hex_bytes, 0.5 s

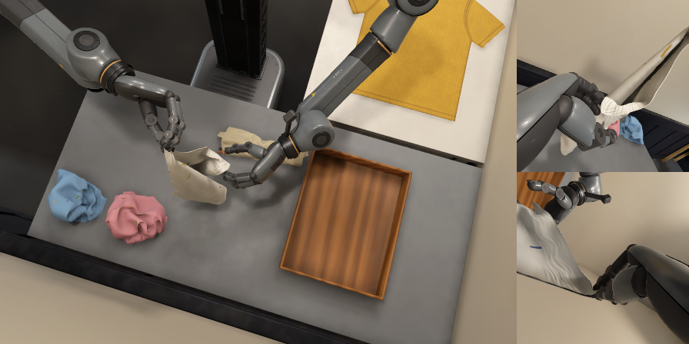R -170 683 195, 21 10 -97, 98 0 21, 0, tips 14 43 124, 24 51 125, 6 51 126, -13 48 121. L -73 893 210, -93 31 20, 21 0 98, 36, tips 17 -21 124, 26 -73 125, 6 -73 125, -15 -73 121. Base. Camera 1165, 0 98 20, 100 0 0

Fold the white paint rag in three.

800800800800800800FFF8008008008008008008008008008008008007FD7F57F48008008009FB800800800800800800800800800800800800800800800
